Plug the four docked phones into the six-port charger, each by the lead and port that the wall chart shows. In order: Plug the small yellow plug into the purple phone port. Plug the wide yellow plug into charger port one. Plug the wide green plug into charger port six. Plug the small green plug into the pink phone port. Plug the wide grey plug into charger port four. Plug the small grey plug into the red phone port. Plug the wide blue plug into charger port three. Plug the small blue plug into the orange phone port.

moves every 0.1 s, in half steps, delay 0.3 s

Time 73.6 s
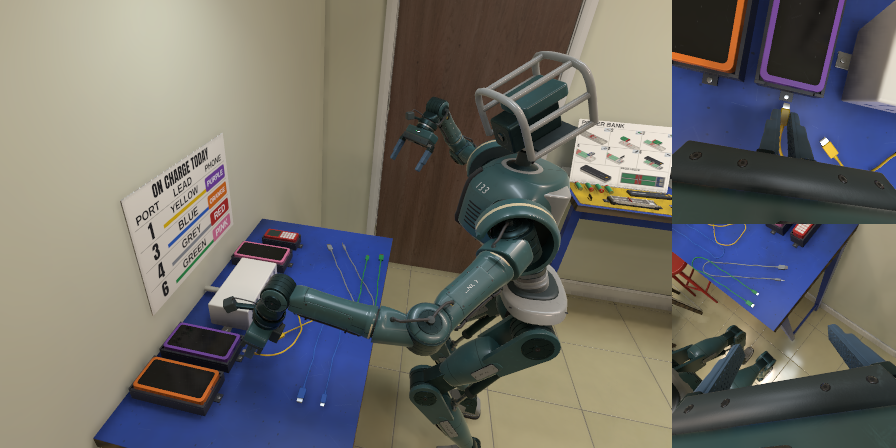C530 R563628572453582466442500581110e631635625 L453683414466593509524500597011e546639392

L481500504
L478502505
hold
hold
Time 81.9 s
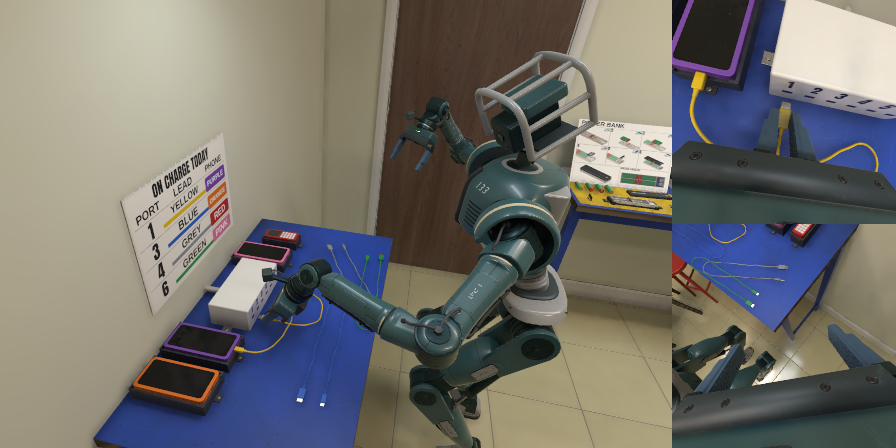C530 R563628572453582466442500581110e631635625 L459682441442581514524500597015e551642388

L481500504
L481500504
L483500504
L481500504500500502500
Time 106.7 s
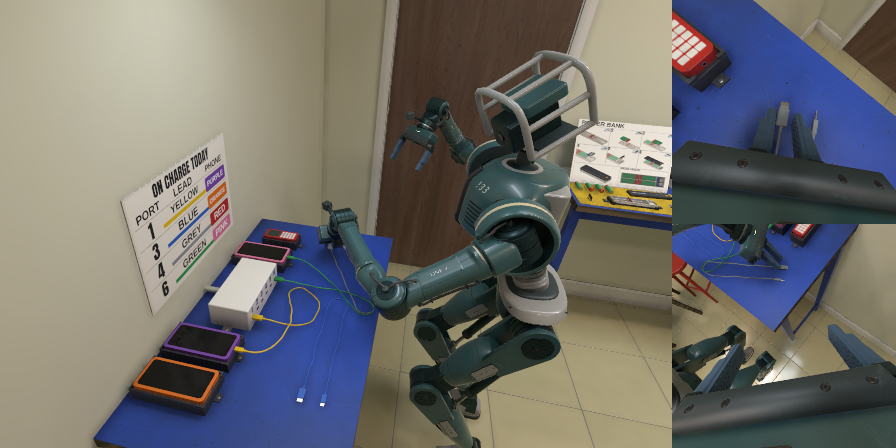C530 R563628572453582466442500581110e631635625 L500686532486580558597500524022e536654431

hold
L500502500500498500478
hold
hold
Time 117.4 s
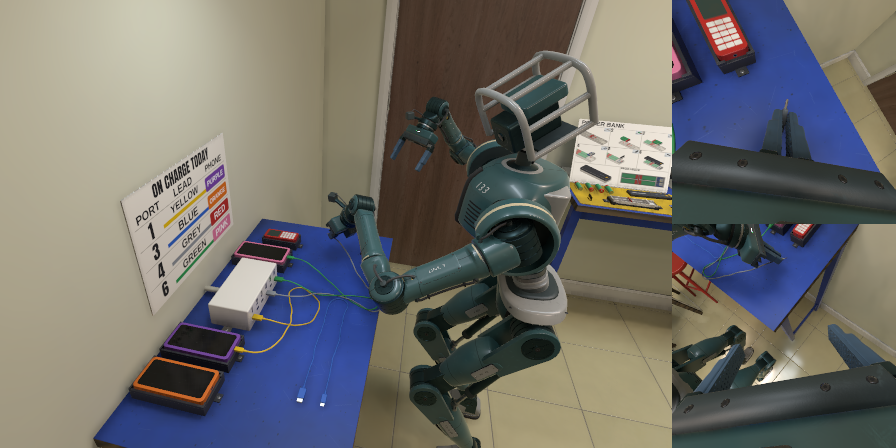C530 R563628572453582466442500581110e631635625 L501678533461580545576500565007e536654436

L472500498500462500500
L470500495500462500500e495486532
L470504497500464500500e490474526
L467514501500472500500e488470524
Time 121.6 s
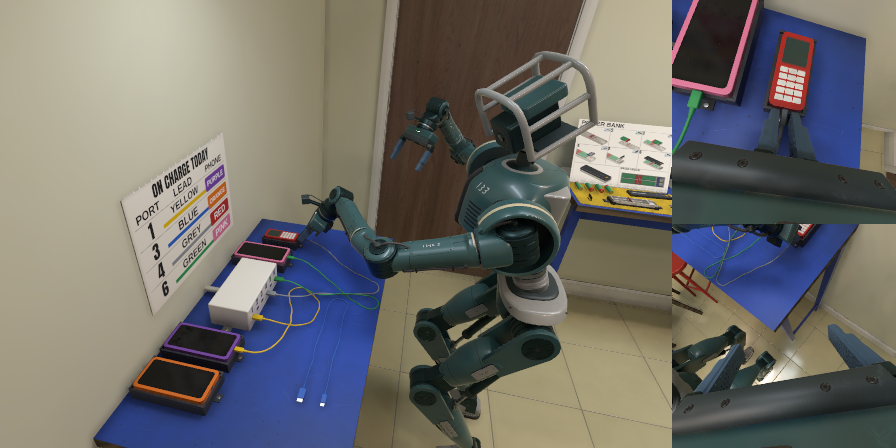C530 R563628572453582466442500581110e631635625 L475682534441580514524501597014e533643455

L525458473500492500500
L524454448500484500512
L513470415500474500500
L504486392500466498500
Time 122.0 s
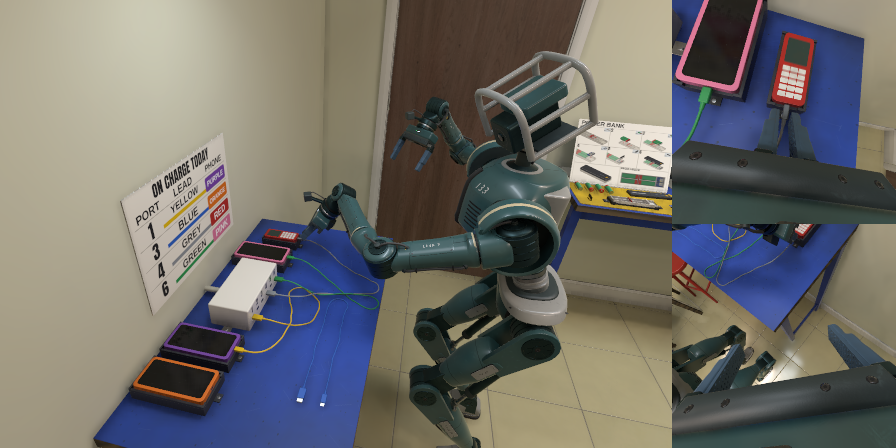C530 R563628572453582466442500581110e631635625 L477679533442580513523501597014e532642454

L502496384500462498500e495488425
L502498384500462498500e495476423
L502498384498462500500e498472426
L502498384498462498500e506482430
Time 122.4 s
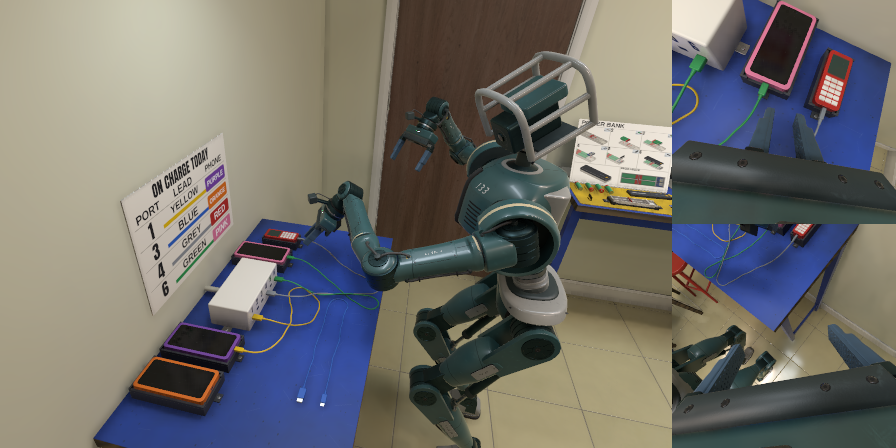C530 R563628572453582466442500581110e631635625 L481672513440580501502500600026e530641442

L502498384500462498500e508474428
L504502384500462498500e512476431
L504502384500462500500
L505502386500462500500e521488437
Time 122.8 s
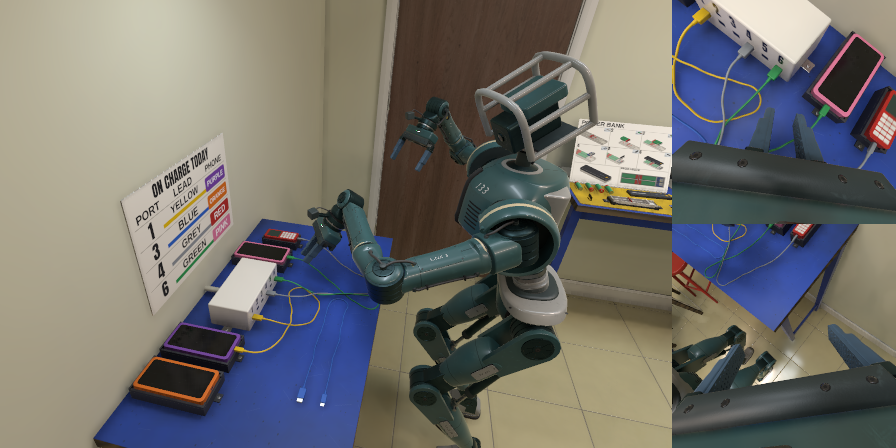C530 R563628572453582466442500581110e631635625 L481671488442580485474500597026e530636426

L505504386498462498500e523478435
L505504386498464498500e526482438
L505506386500464500500
L505506386500462500500
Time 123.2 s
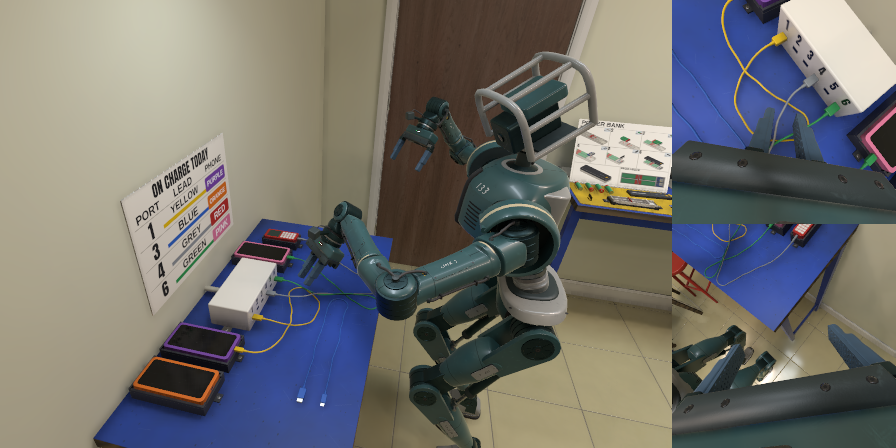C530 R563628572453582466442500581110e631635625 L482671463449580469448500585026e534633410

L505506388500462498500
L505508388500464498500
L507508389500464500500
L507510389500464500500
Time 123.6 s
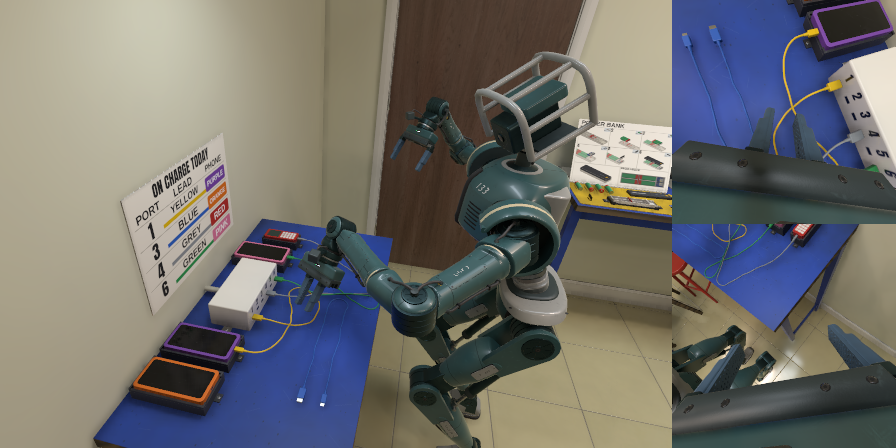C530 R563628572453582466442500581110e631635625 L483673438460581457426500568026e540630397

L507512389500462500500
L507516397500464500500
L507526415500468500500
L504532437500472500500
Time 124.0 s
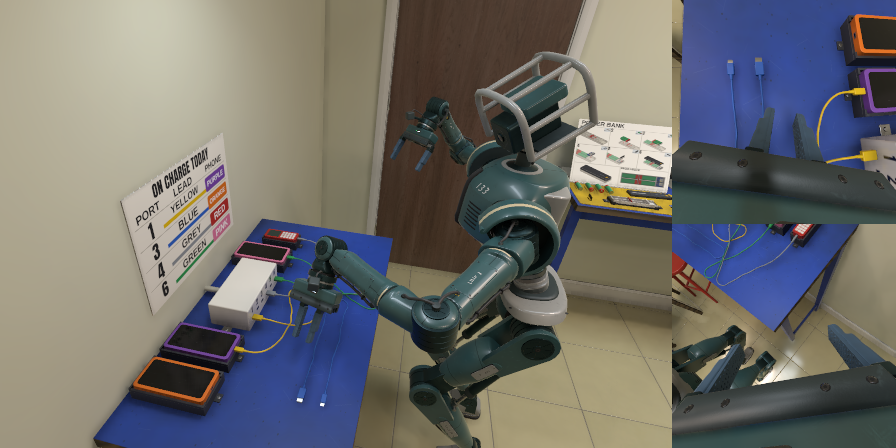C530 R563628572453582466442500581110e631635625 L484675413473581448411500545026e548630387

L505530462500480500500
L502520482500488500500
hold
L500502500
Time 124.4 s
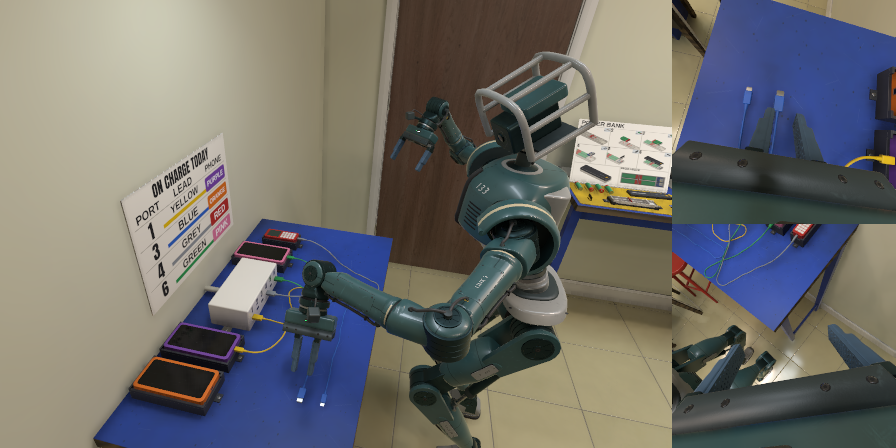C530 R563628572453582466442500581110e631635625 L485680396486581443403500523026e552630382

hold
hold
L500504492500500500496
L500510484
L501518480e505498495
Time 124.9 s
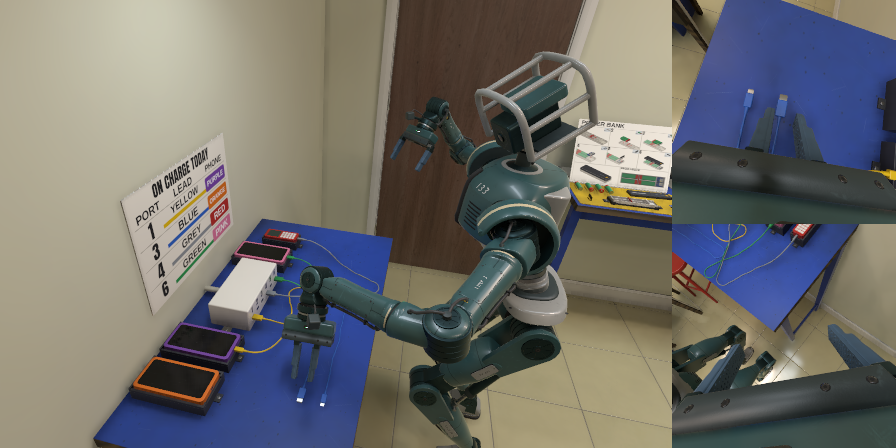C530 R563628572453582466442500581110e631635625 L485682395488581443402500520026e552631382

L500526482e505498495
L499526487
L499520496
L500510500
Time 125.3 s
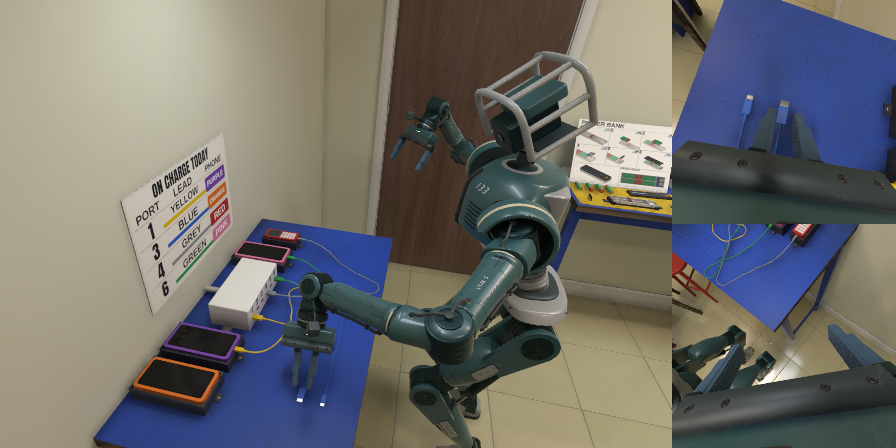C530 R563628572453582466442500581110e631635625 L485685392488581443402500520022e553631381

hold
hold
L500502500500502500478
hold
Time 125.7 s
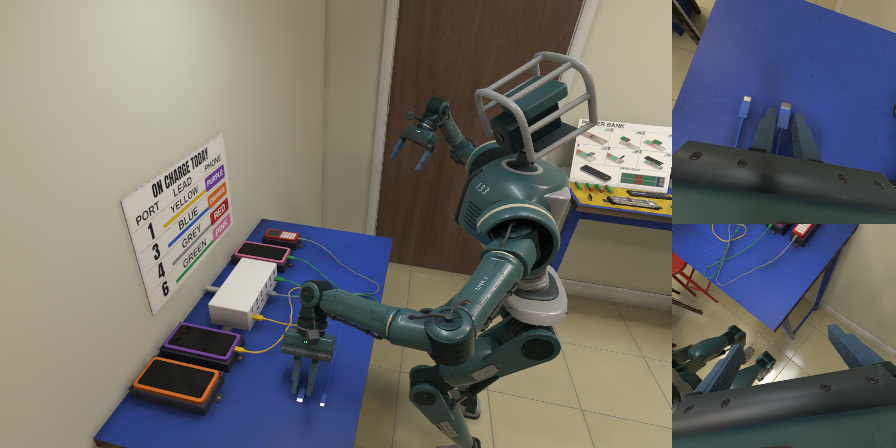C530 R563628572453582466442500581110e631635625 L485689390488581443402500520022e554631381

hold
hold
hold
hold
hold
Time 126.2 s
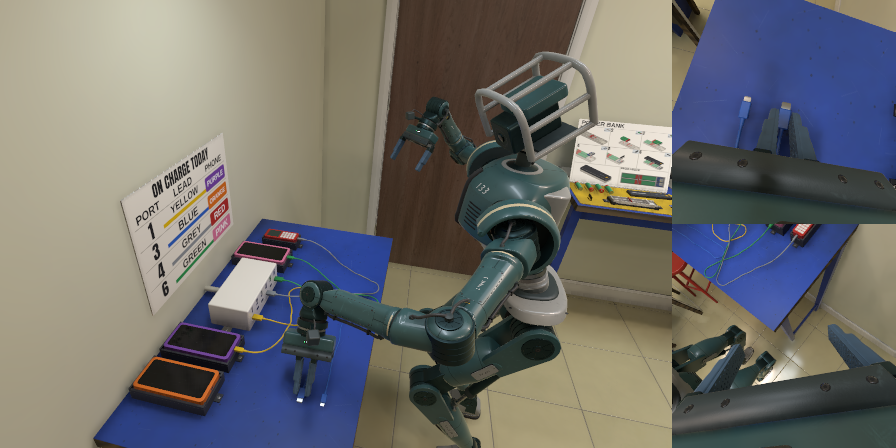C530 R563628572453582466442500581110e631635625 L485689391488581443402500521015e554631381

hold
L499488504500502500500
L496474509500508500500
L494458519500518500500
L491452531498526500500
L486462544498534500500
L482478551500538500500
L482488553500538500500
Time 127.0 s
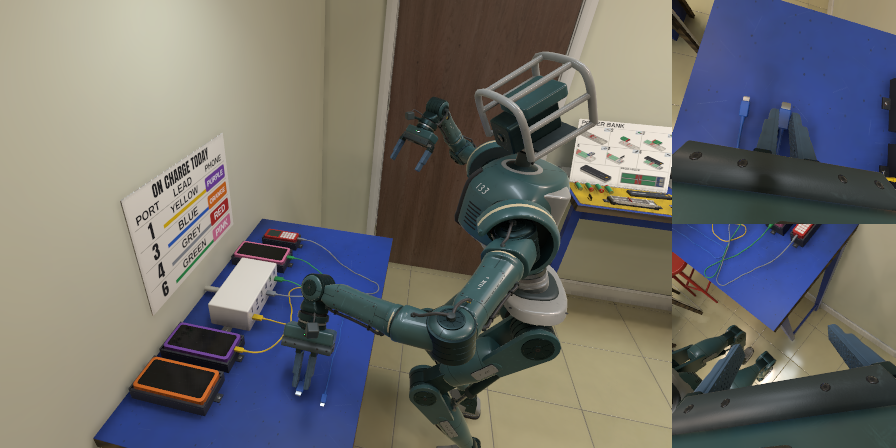C530 R563628572453582466442500581110e631635625 L484684393484581444404500527015e554630380

L483490556500538500500
L483490558502538500500
L483492556502538500500
L483494556500540502500
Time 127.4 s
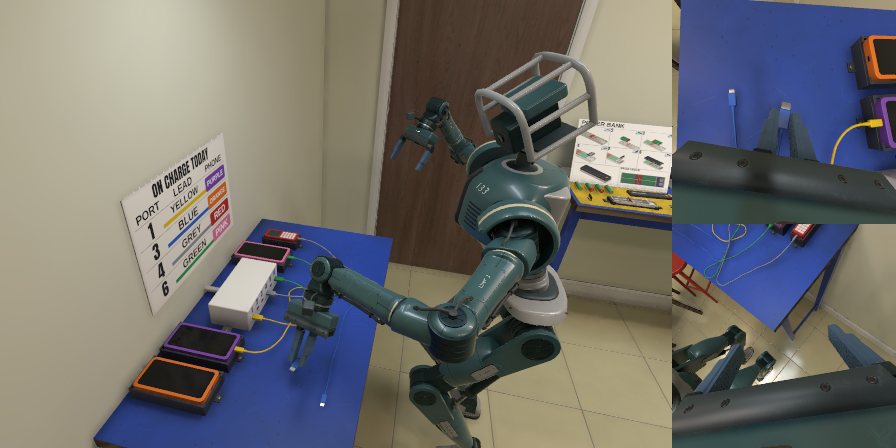C530 R563628572453582466442500581110e631635625 L481678403470581450415501552015e554628381

L485494558500540502500
L485496556500538500500
L485498556500538500500
L485498556502538500500e492494506
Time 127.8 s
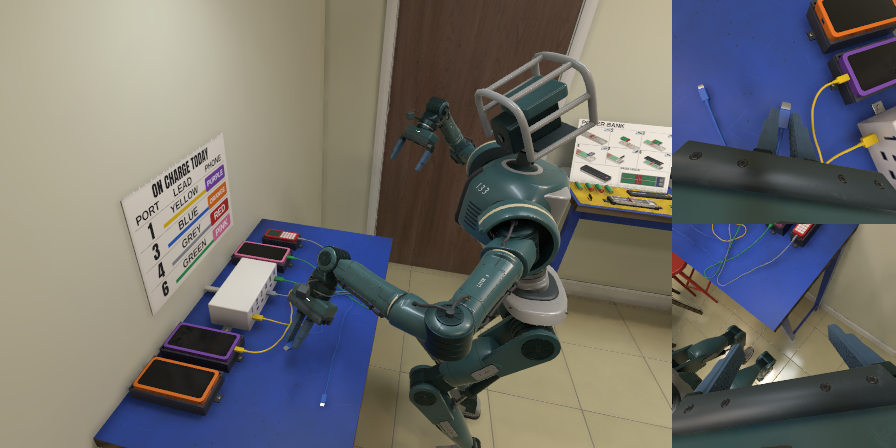C530 R563628572453582466442500581110e631635625 L477676416456581461434500575015e553629382

L485500558502538500500
L487502558500540500500
L487504557500538500500
L487504557502538500500
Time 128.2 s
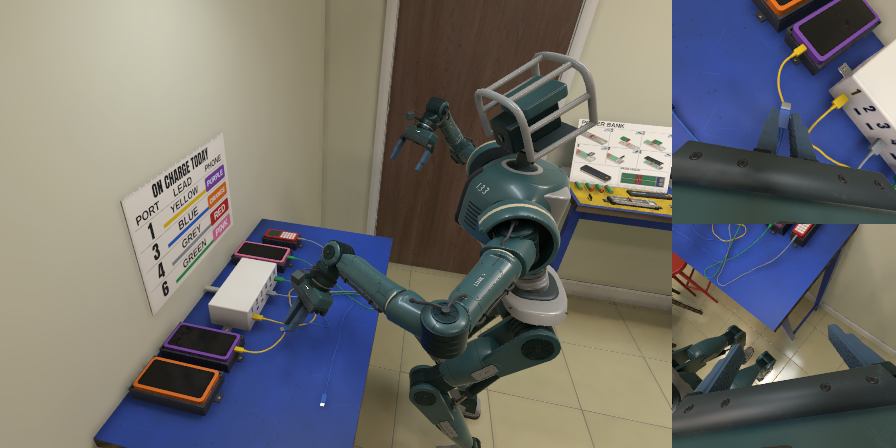C530 R563628572453582466442500581110e631635625 L474675428447581475458500591015e551628383

L487504558502538500500
L487506558500538502500
L486510554500538502500
L475518546500534500500
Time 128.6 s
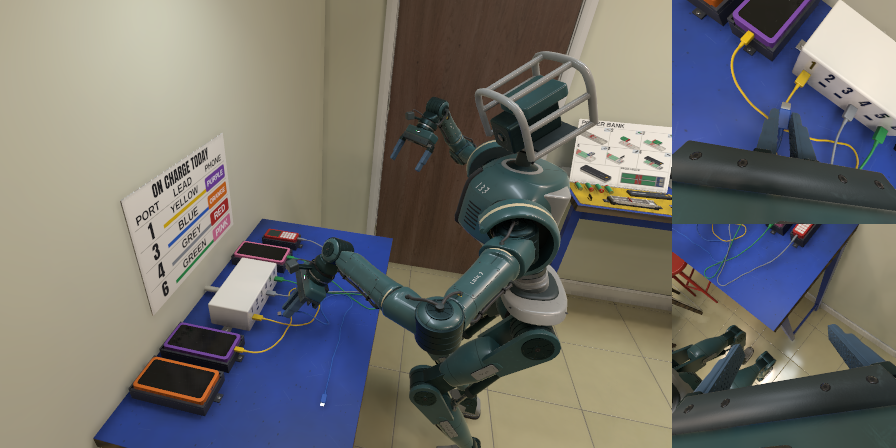C530 R563628572453582466442500581110e631635625 L471676441442581492486500599015e549629385

L467524536500528500500
L468524523500518500500
L475518511502510500500
L485510503
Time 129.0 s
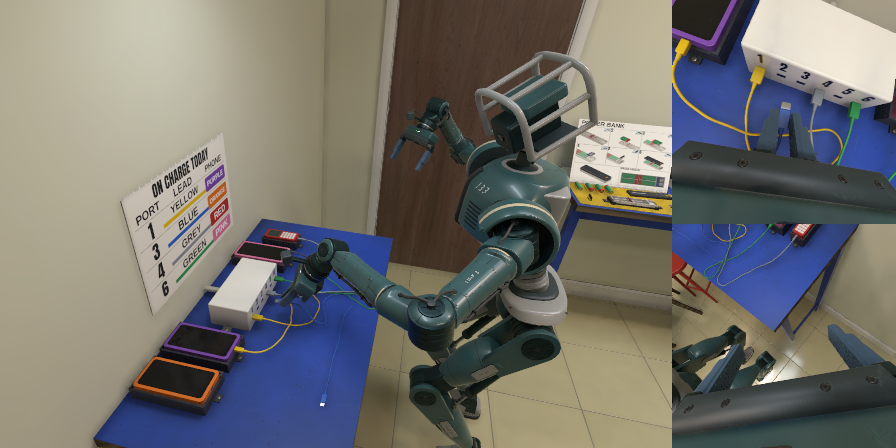C530 R563628572453582466442500581110e631635625 L467678453442581508514500599015e546630389

hold
hold
hold
hold
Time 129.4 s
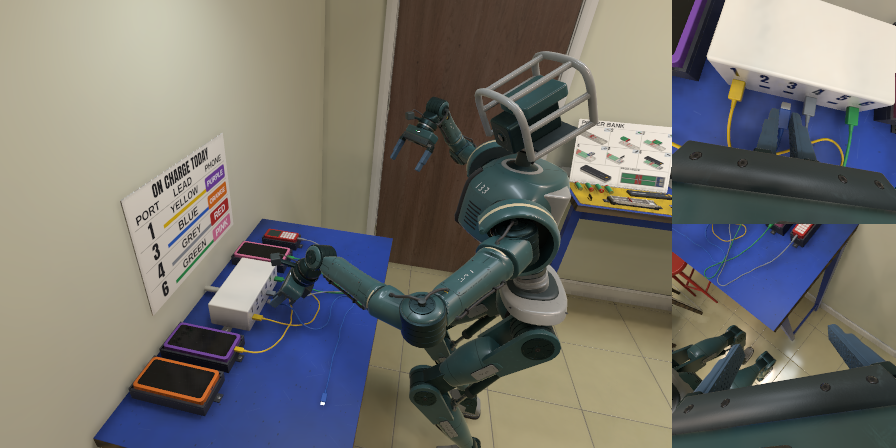C530 R563628572453582466442500581110e631635625 L462683456443581514523500597015e544632392

L493498503498500500500
L485498505496500501500
L481500504
L481502502
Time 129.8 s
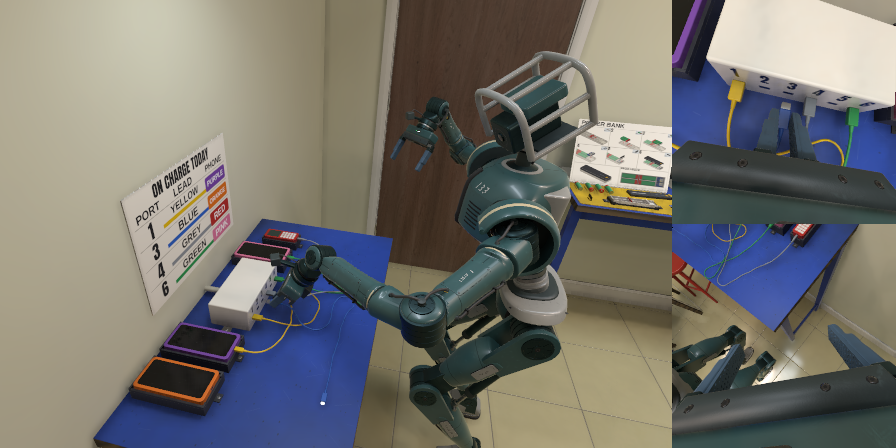C530 R563628572453582466442500581110e631635625 L462683456443581514523500597015e544632392

L483500504
L483500504e491494510
L479500503
L478500505
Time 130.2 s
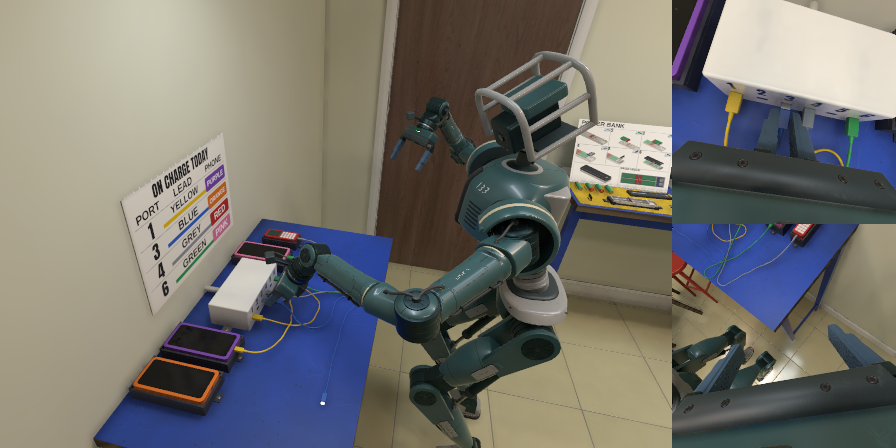C530 R563628572453582466442500581110e631635625 L458682457443581513523502597015e542633395

L481500504
L487500503
L491500502
L496500501
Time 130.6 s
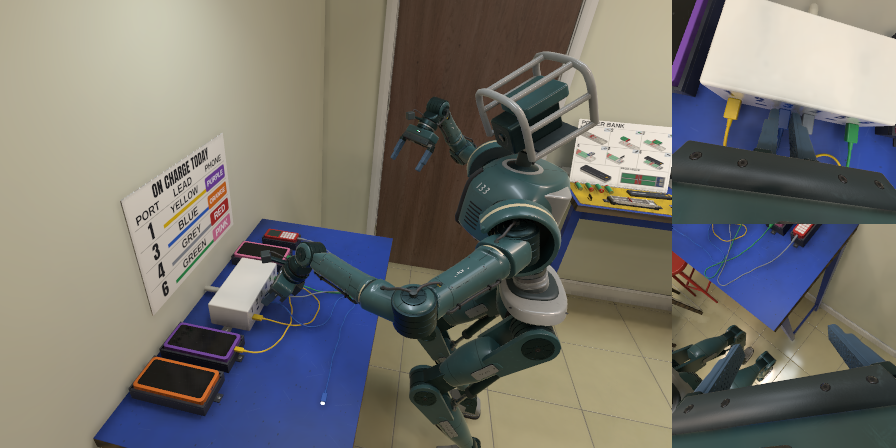C530 R564628572453582466442500581110e631635625 L457682457444582512523502597015e540632397

L500500500
L502500500
L502500500
hold
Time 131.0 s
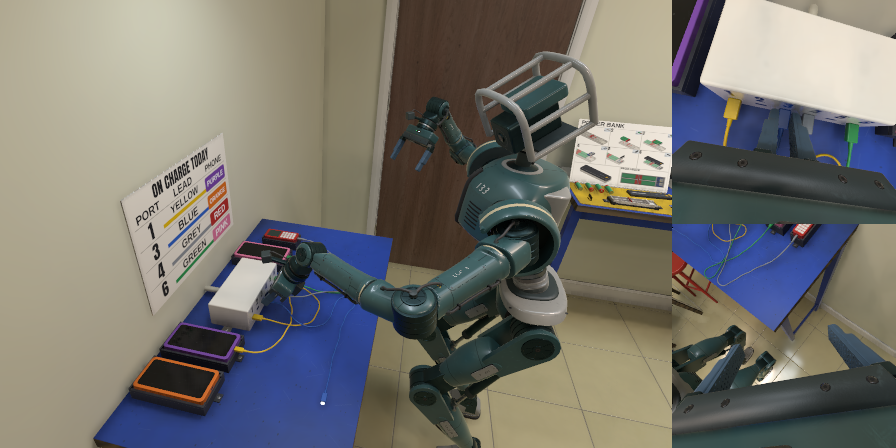C530 R563628572453582466442500581110e631635625 L457682457443581512523502597015e540632397

hold
L502500500500500500510
L502500500500500500507
hold
hold
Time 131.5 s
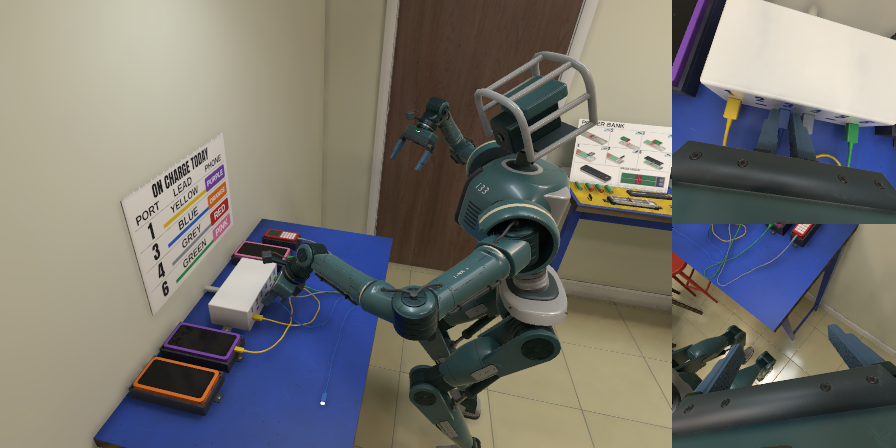C530 R563628572453582466442500581110e631635625 L457682457442581513523502597015e541632396

L504494499
L509484498
L519468490500496500500
L532454478500490500500
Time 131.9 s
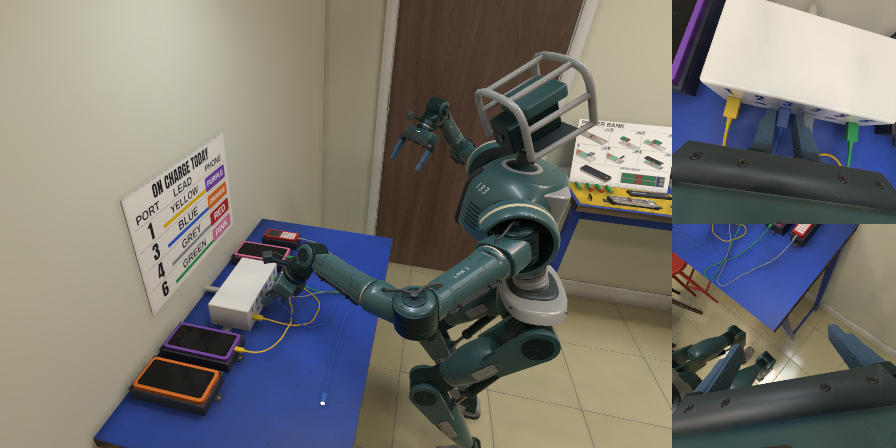C530 R563628572453582466442500581110e631635625 L457682457442581513523502597022e541632396

L536456467500482500500
L530474458500472500500
L528488451500464498500
L528494449500462498500
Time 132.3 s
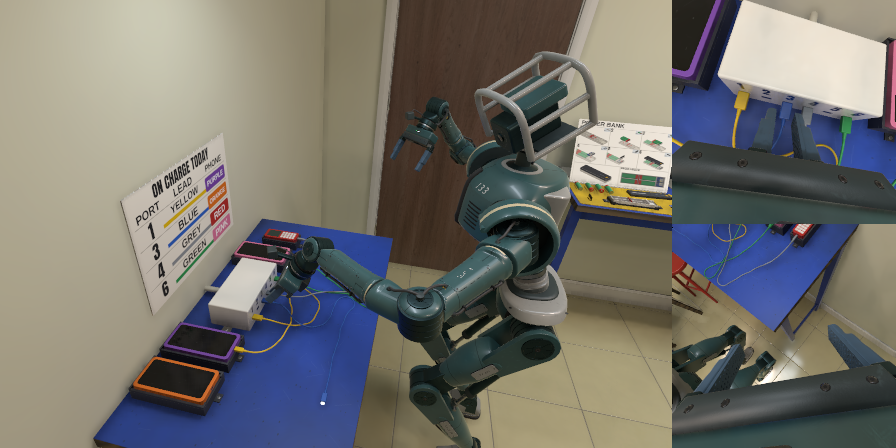C530 R563628572453582466442500581110e631635625 L461676455442581511520502598022e543630392

L526496449500464500500
L527498447500464500500
L528498449500464500500
L528498449500464500500
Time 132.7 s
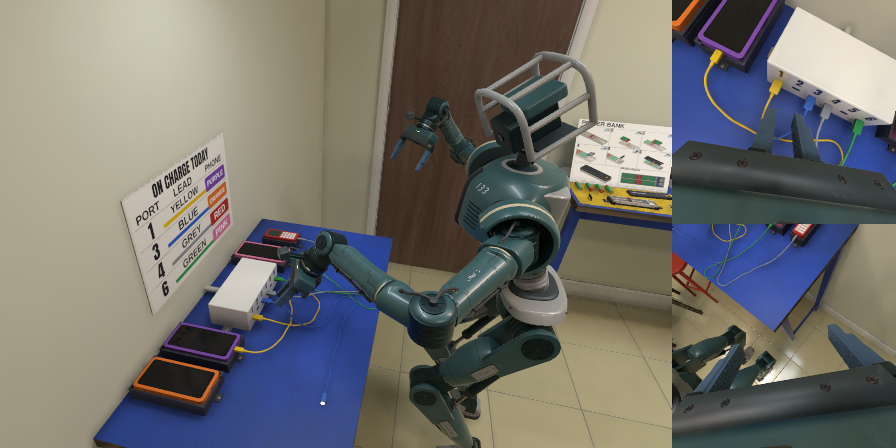C530 R563628572453582466442500581110e631635625 L468672445441581497496501600022e547628387

L528500449500464500500
L528502449498462500500
L530502451498462498500e508494492
L528502449500464500500e510492490
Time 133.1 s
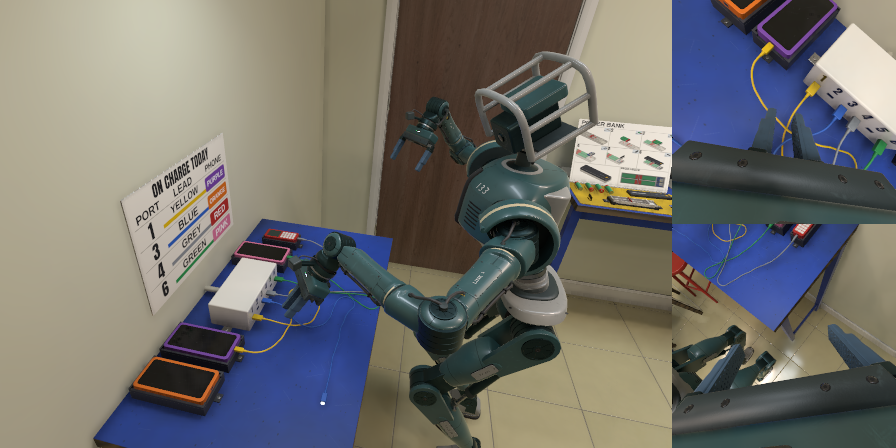C530 R563628572453582466442500581110e631635625 L474671433444580481469500595022e550627384

L528504449500464500500e513492487
L530506449500464500500e510498492
L530506451500464500500
L532508452500464500500
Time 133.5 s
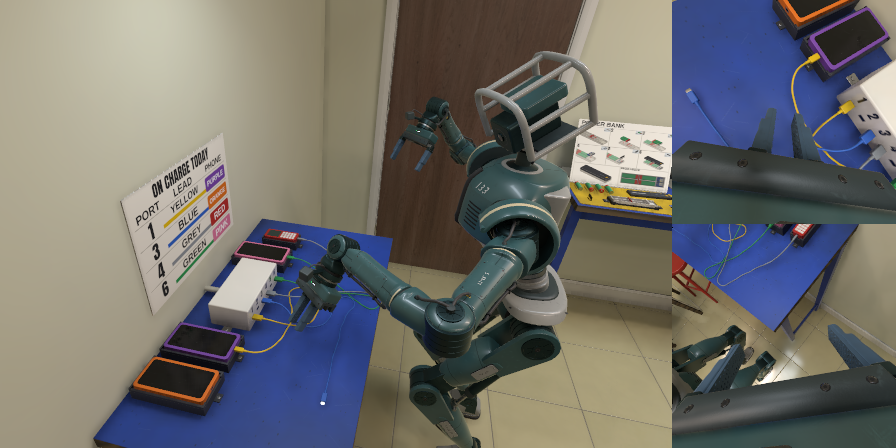C530 R563628572453582466442500581110e631635625 L480671422451580466443501582022e553626381

L532508452500462500500
L532508452500462500500
L532510452500464498500
L532514452500464498500
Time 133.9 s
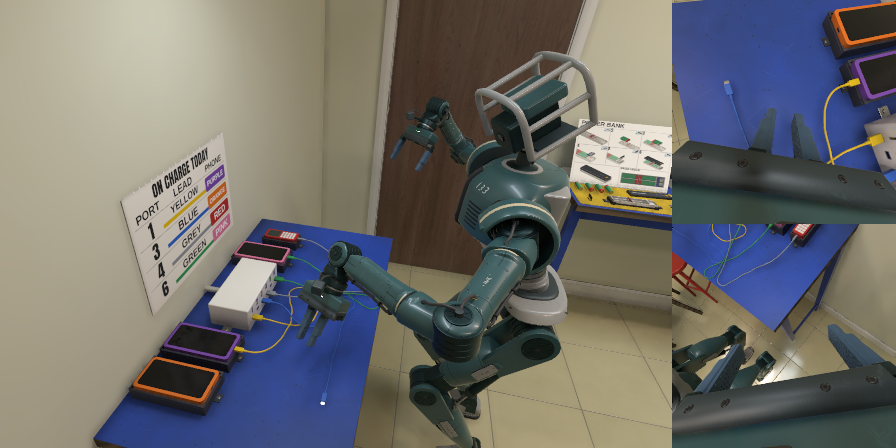C530 R563628572453582466442500581110e631635625 L486673411462580454423500564022e556626379

L529520455500464500500
L525528461500468500500
L521530470500474500500
L515526481500484500500
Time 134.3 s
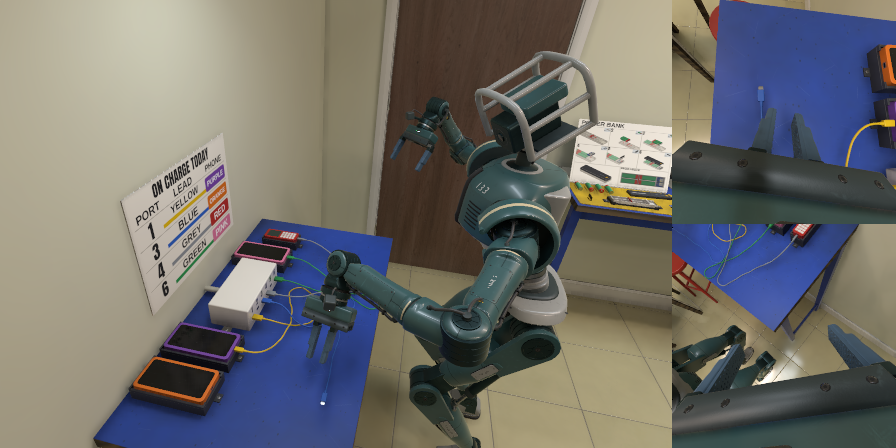C530 R563628572453582466442500581110e631635625 L493675400476580445408500540022e559626376

L508518492500492500500
hold
L500502500
hold
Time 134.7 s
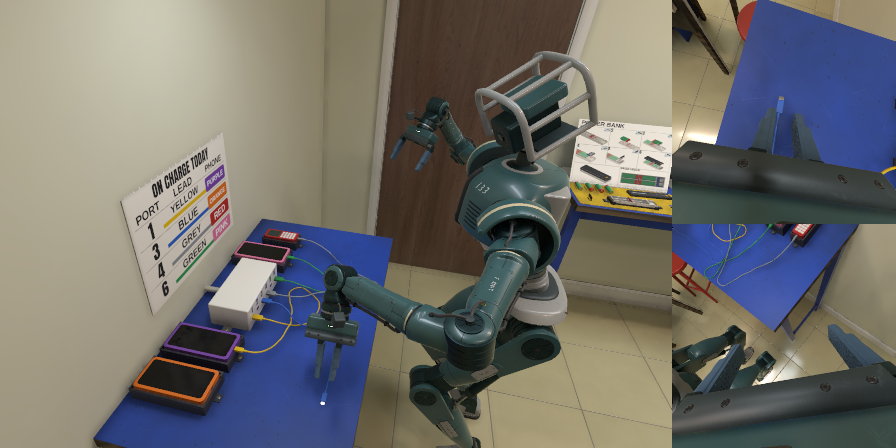C530 R563628572453582466442500581110e631635625 L498681394487580442402500522022e560627375

hold
L498504489500500500496
L496510481
L497520477500498500500
L498528481
